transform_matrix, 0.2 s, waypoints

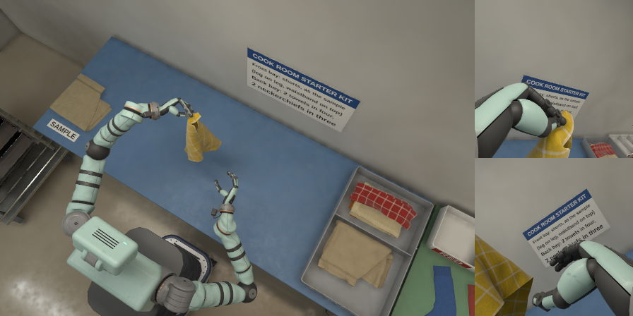R 510 -139 340, 48 87 -9, 87 -47 13, 49, tips 13 9 105, 18 70 105, 3 70 105. L 603 35 592, 8 -94 -34, -100 -6 -6, 0, tips 10 -39 102, 17 -34 102, 3 -43 107. Base. Camera 203 -425 1707, 28 19 -94, 51 -86 -2
right matrix: -0.075 0.875 0.478 0.510 0.143 -0.465 0.873 -0.139 0.987 0.134 -0.090 0.340; gripper: 0.049; thumb: 0.013 0.009 0.105; index: 0.018 0.070 0.105; middle: 0.003 0.070 0.105
left matrix: -0.036 -0.997 0.075 0.603 -0.342 -0.059 -0.938 0.035 0.939 -0.059 -0.339 0.592; gripper: 0.000; thumb: 0.010 -0.039 0.102; index: 0.017 -0.034 0.102; middle: 0.003 -0.043 0.107
base: 0.000 0.000 0.000

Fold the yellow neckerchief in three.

right thumb: 0.013 0.008 0.105; middle: 0.003 0.069 0.105
left matrix: -0.036 -0.997 0.075 0.603 -0.342 -0.058 -0.938 0.035 0.939 -0.059 -0.339 0.592; thumb: 0.017 -0.065 0.085; index: 0.014 -0.017 0.091; middle: 0.005 -0.027 0.098
